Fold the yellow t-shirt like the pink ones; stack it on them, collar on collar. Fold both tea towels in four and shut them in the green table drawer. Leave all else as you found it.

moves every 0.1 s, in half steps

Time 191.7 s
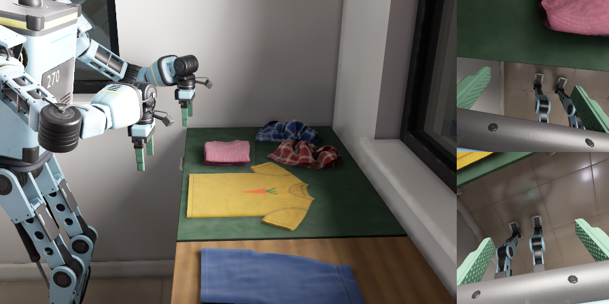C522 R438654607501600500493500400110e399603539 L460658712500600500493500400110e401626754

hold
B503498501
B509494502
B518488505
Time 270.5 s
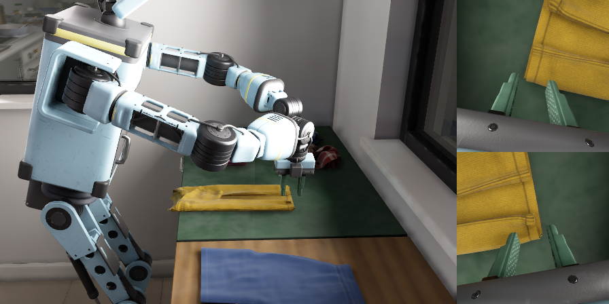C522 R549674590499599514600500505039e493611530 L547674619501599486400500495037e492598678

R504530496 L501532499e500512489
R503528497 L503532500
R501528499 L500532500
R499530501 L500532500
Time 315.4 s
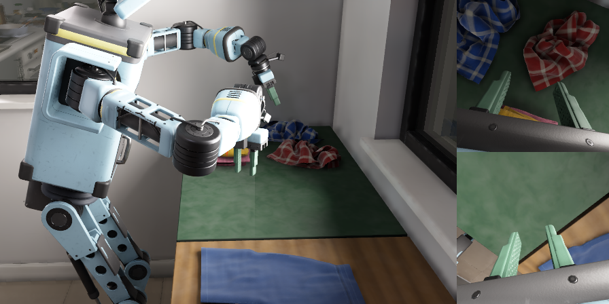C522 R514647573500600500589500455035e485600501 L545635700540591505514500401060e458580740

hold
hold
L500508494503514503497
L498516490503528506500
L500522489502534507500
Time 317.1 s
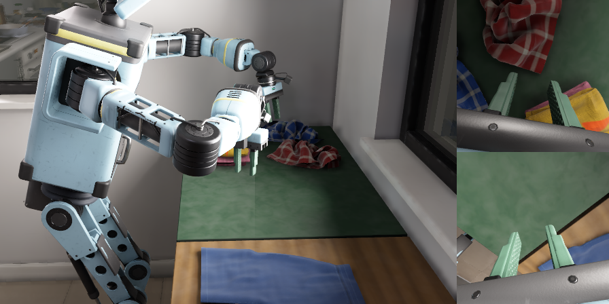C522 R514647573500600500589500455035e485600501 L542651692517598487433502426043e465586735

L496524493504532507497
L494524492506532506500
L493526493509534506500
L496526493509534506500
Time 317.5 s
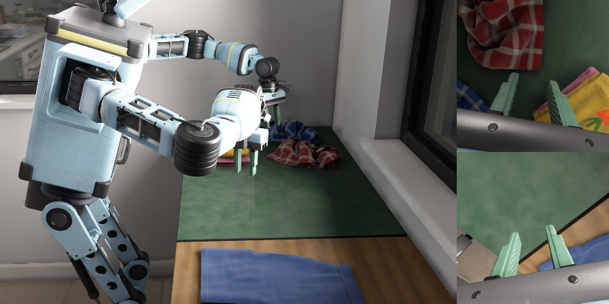C522 R514647573500600500589500455035e485600501 L541657690509599488416501445040e468587732

L496528493509532503500
L494530494509532503500
L494528494509534503497
L496528493510534504500
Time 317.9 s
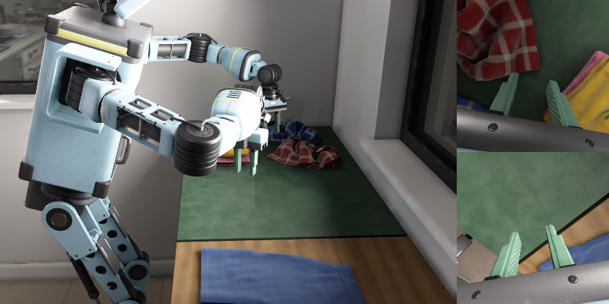C522 R514647573500600500589500455035e485600501 L540663689504600493405501468039e471589728

L494530492510532504500
L494530494509532503500
L493528496509532503500e511502486
L494518497507520501500
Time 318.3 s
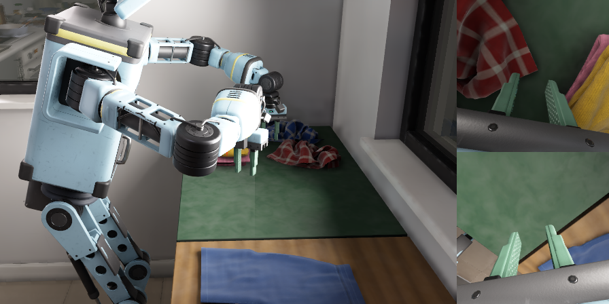C522 R514647573500600500589500455035e485600501 L538669688500600499400500492037e474591725

hold
L501500499
hold
L501502501
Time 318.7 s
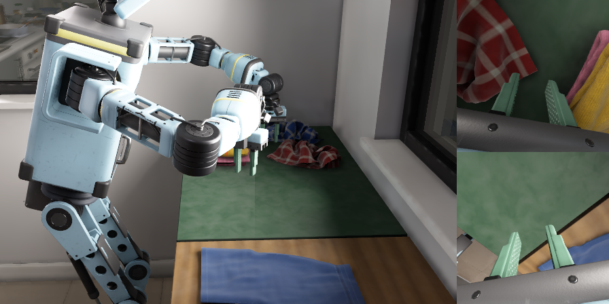C522 R514647573500600500589500455035e485600501 L538670687500600500400500495037e474591724

L501516504500504500500
L504530507500508500500
L504538507500508500500
L503538506500508500500
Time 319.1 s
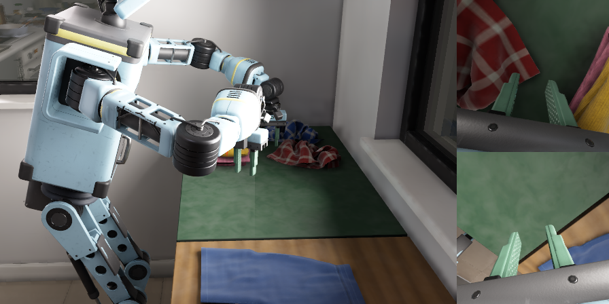C522 R514648573500600500589500455035e485600501 L539675688500600500400500499037e475594723

L503538503500508500500
L501540501
L501538501500502500500
L501536501
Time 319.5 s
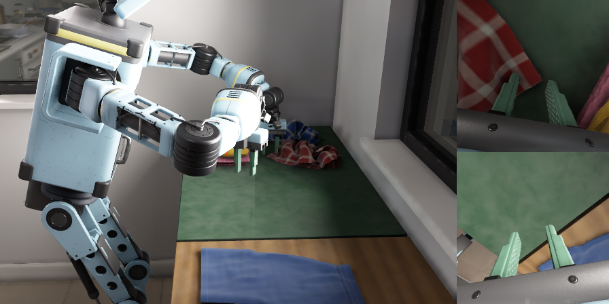C522 R514647573500600500589500455035e485600501 L539684689500600500400500503037e475599721

L501522499
hold
L497506500500500500500
hold
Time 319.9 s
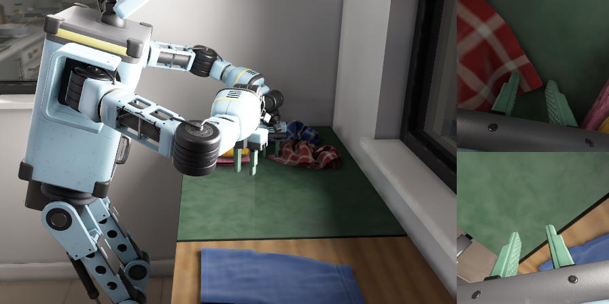C522 R514647573500600500589500455035e485600501 L539686689501600500400501503037e475600720

hold
L497506500501500501496
hold
hold
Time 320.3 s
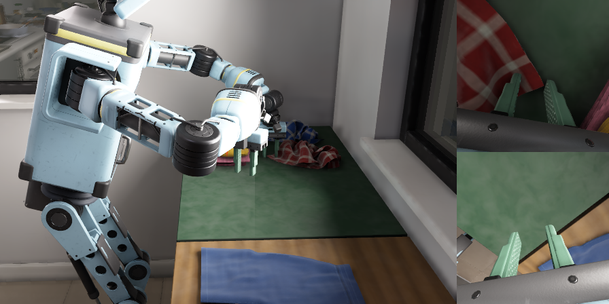C522 R514648573500600500589500455035e485600501 L540686689501600500400501503033e475600720

L497506500499500501494
hold
L499506501
L499506501500500503492
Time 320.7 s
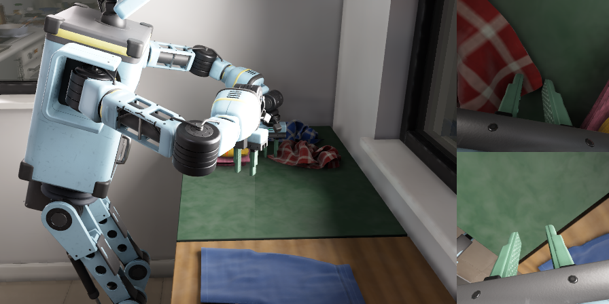C522 R514648573500600500589500455035e485600501 L540686689501600500400501503027e475600720

hold
L497506500
hold
L497506500501500501495
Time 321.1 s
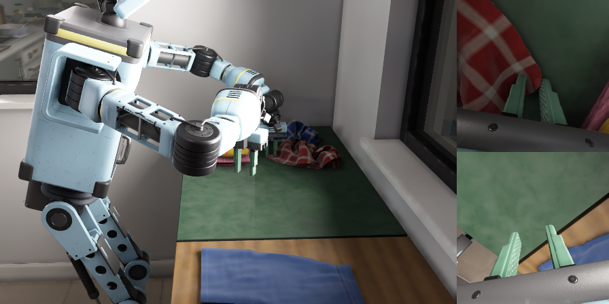C522 R514647573500600500589500455035e485600501 L540686689501600500400501503015e475600720

hold
hold
L497506500501500501495
hold
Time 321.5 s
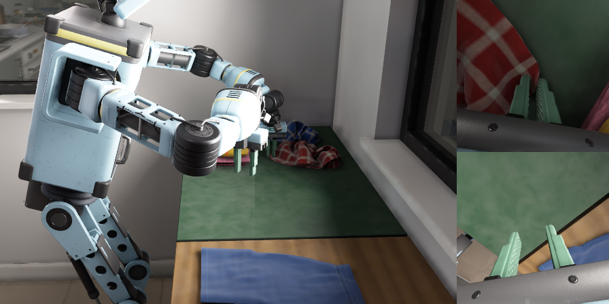C522 R514647573500600500589500455035e485600501 L540686689501600500400501503011e475600720

hold
L497506500499500501496
hold
hold
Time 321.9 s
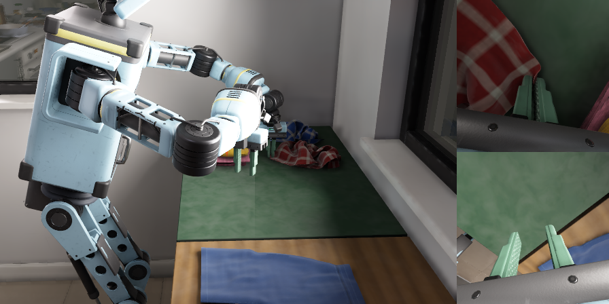C522 R514647573500600500589500455035e485600501 L540686689501600500400501503005e475600720

hold
hold
L500506500
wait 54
L503476497497500500500
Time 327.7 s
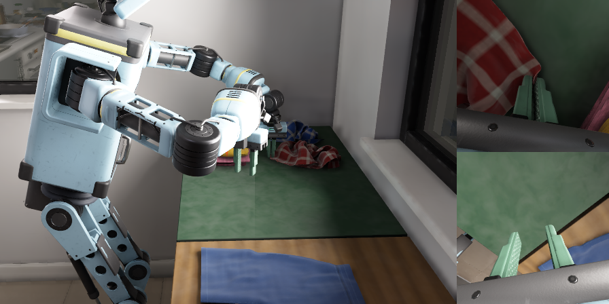C522 R514647573500600500589500455035e485600501 L540686689500600500400500503005e476600720

L508444494494498500500e500468511
L513424493494496500495
L513422493493496502500
L511424491492496500500
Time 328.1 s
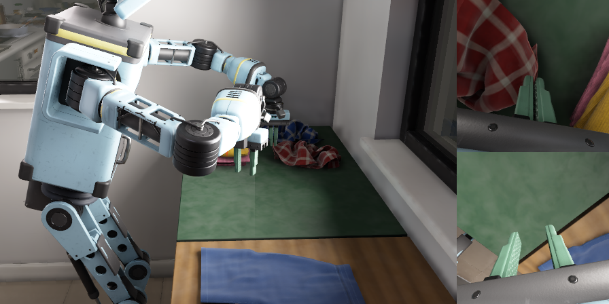C522 R514647573500600500589500455035e485600501 L542672687500600495400500501003e475593722

L511424491492496500500
L511426489490496499500
L513424484486498495500e495468511
L511426483483500492500
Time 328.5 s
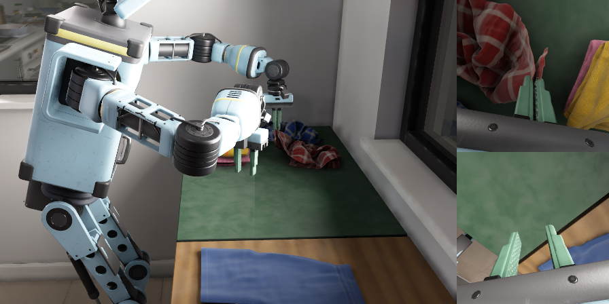C522 R514647573500600500589500455035e485600501 L545655685502599487400502498003e474587724

L514424483481500490500
L514426480480500492500
L514426480480500492500
L512426479481500490500
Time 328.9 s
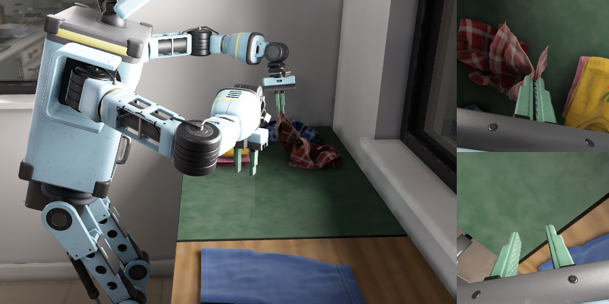C522 R514647573500600500589500455035e485600501 L548639681509596474400508497003e472583727

L512424476481500490500e494476506
L511424474480500492500e496476504
L508426474480500492500
L507428473480500492500
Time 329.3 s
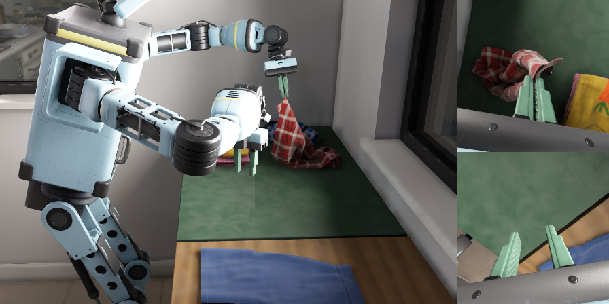C522 R514648573500600500589500455035e485600501 L550623676515591460401514496003e471579728

L507424470480502492500
L501426467480502495500
L498428465482504496500
L494428463483504497500e507478493
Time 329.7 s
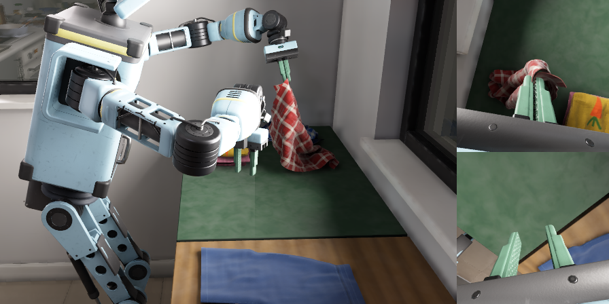C522 R514647573500600500589500455035e485600501 L551607669518583448402518495003e471576728

L492430462483504500500e504476493
L491430461483502500500
L490432459482502499500
L488432455482504499500
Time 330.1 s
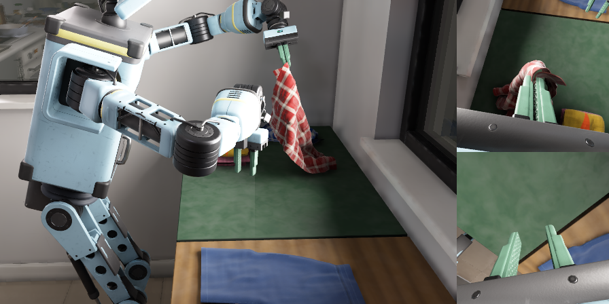C522 R514647573500600500589500455035e485601501 L549592660517576437402517494003e472572726

L487434454482504499500
L485436452482504499500
L482440449480504500500e501488493
L477444447480502503500
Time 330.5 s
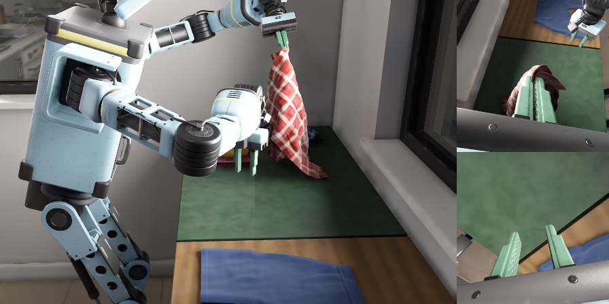C522 R514647573500600500589500455035e485600501 L546578650515566427402517495003e474569724

L471446447483502506500
L465454447485502510500
L458458448486502512500
L453464448486502512500
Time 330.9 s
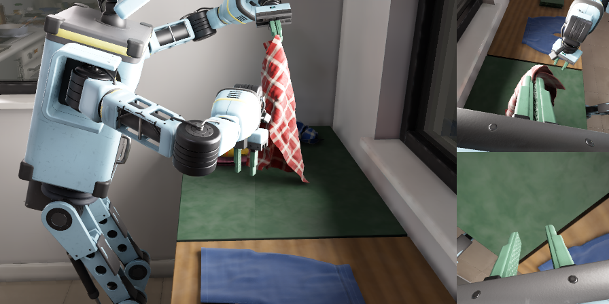C522 R514648573500600500589500455035e485600501 L538567638510558419401510494003e475568722

L450466448486502512500e494492503
L447470448487502510500
L450474454489500509500
L468488472493500507500
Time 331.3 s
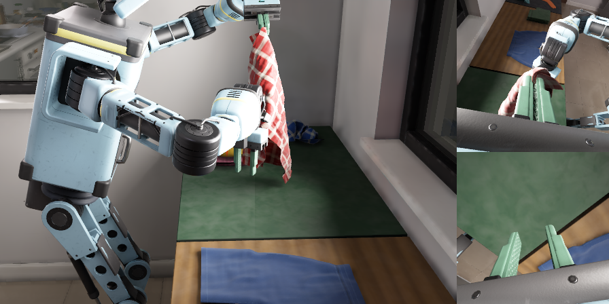C522 R514647573500600500589500455035e485600501 L527561627506551414400502494003e474566723

L490494490
L500498500
hold
hold
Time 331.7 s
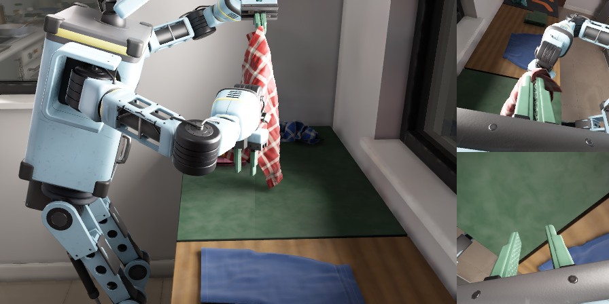C522 R514647573500600500589500455035e485600501 L526560626505550414400500495003e474566723

hold
hold
hold
hold
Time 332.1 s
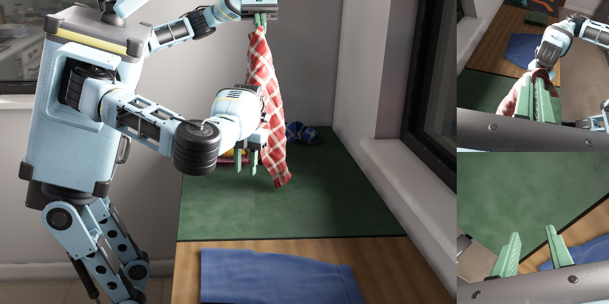C522 R514647573500600500589500455035e485600501 L526560626505550414400500495003e474566723

hold
hold
hold
hold
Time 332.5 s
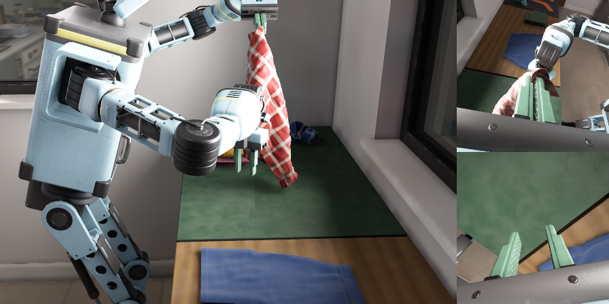C522 R514647573500600500589500455035e485600501 L526560626505550414400500495003e474566723

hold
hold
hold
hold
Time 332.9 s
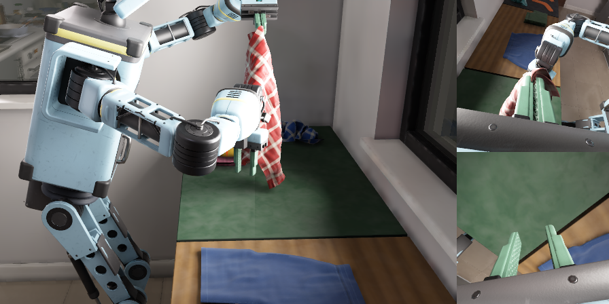C522 R514647573500600500589500455035e485600501 L526560626505550414400500495003e474566723

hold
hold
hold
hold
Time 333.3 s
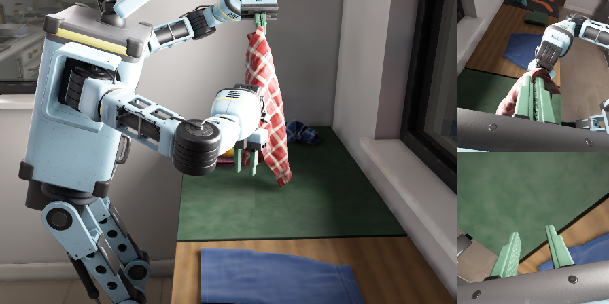C522 R514647573500600500589500455035e485600501 L526560626505550414400500495003e474566723

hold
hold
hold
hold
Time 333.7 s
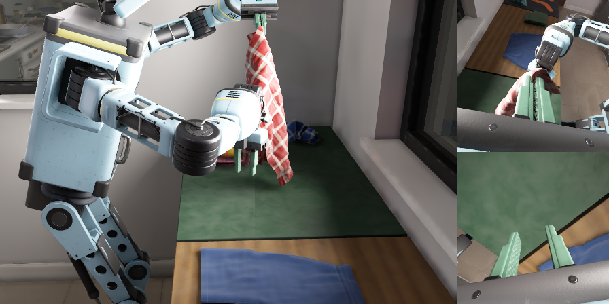C522 R514647573500600500589500455035e485600501 L526560626505550414400500495003e474566723

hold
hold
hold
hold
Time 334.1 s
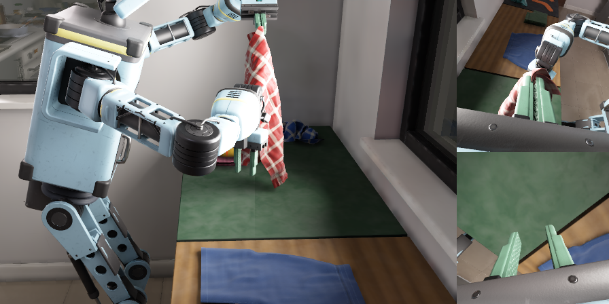C522 R514647573500600500589500455035e485600501 L526560626505550414400500495003e474566723

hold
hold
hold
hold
